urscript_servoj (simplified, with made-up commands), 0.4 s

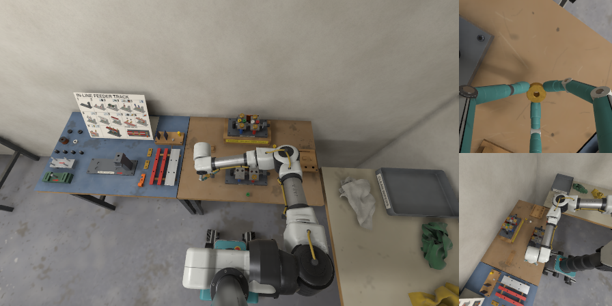R joints 74 5 -104 96 72 -76 3, 459 149 59, 0 1 -100, -4 100 1, 22, tips 0 -16 199, 15 10 199, -16 10 199. Torso joints 488. Base. Camera 41 1 1173, 45 2 -89, 5 -100 0
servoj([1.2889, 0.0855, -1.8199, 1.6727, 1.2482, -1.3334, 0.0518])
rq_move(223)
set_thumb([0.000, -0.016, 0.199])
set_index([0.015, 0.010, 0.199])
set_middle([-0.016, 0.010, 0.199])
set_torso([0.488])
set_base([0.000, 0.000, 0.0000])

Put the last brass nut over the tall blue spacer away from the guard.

servoj([1.4631, 0.2490, -1.8315, 1.9063, 1.3720, -1.3413, -0.8668])
rq_move(245)
set_thumb([0.000, -0.001, 0.194])
set_index([-0.005, -0.003, 0.191])
set_middle([0.004, -0.003, 0.191])
